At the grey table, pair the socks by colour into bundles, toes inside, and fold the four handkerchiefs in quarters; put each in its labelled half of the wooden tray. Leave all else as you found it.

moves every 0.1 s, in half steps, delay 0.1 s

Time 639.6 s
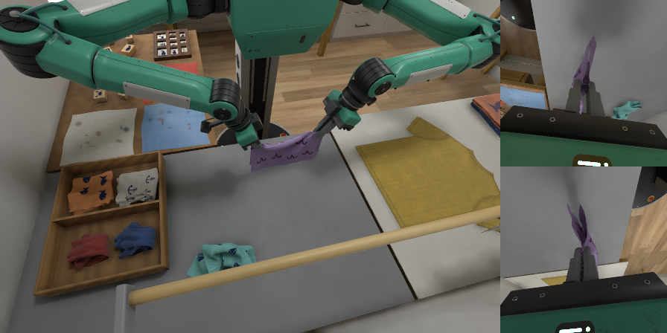C558 R513642355541591510477500597002e401566358 L559642366459591490524501403010e667589407

hold
hold
hold
hold
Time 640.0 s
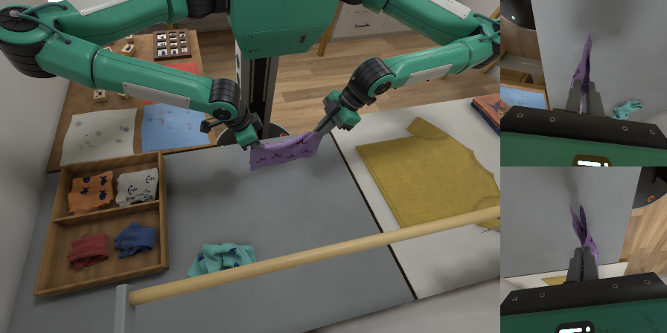C558 R513642355541591510477500597002e401566358 L559642366459591490524501403010e667589406

hold
hold
hold
hold
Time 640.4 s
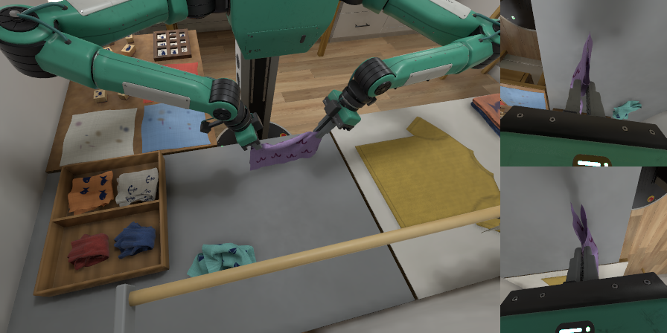C558 R513642355541591510477500597002e401566358 L559642366459591490524501403010e667589406

hold
hold
hold
R502516497 L502516497e498502499
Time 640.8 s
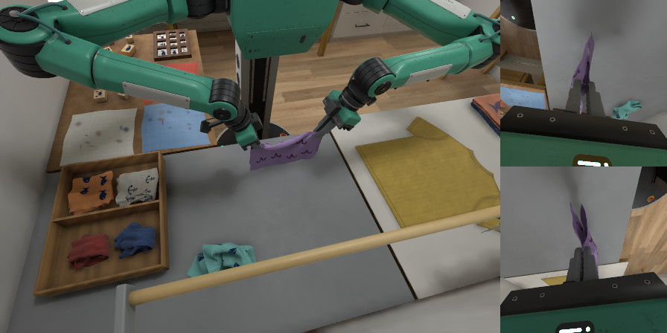C558 R513642355541591510477500597002e401566358 L559642366459591490524501403010e667589406

R501532491 L504532491
R502534487 L505536486
R502532482 L504532483
R502530482503500502500 L505530482502500501500
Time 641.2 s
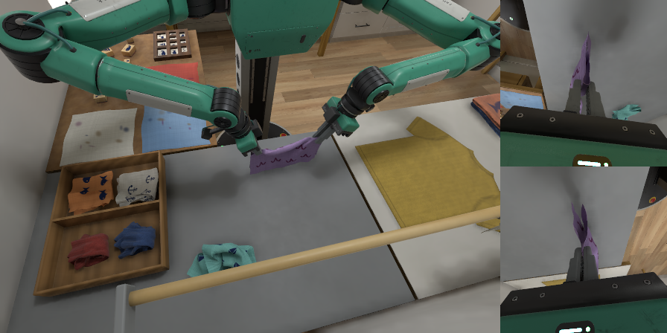C558 R514648353541591510477500597002e402569357 L559648364458590491524501403010e667591406

R504528481506500502500 L505528482504500501500
R505526479506500502500 L508526478506500502500
R504524476506500502500e521508483 L506526477509500501500
R505524475509500501500e524508483 L504526476509500501500
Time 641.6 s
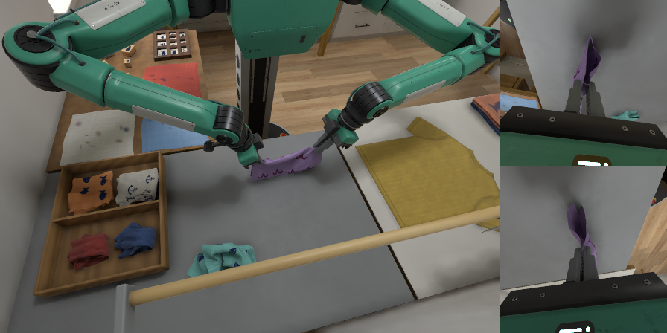C558 R514655348540591513477496597002e406572355 L561654359458590494524504403010e665594406

R507524476509500501500 L505524475506500502500
R504524476506500502500 L507522476506500502500
R505522475506500502500 L507522476508500503500
R505522475508500503500 L505522475508500503500
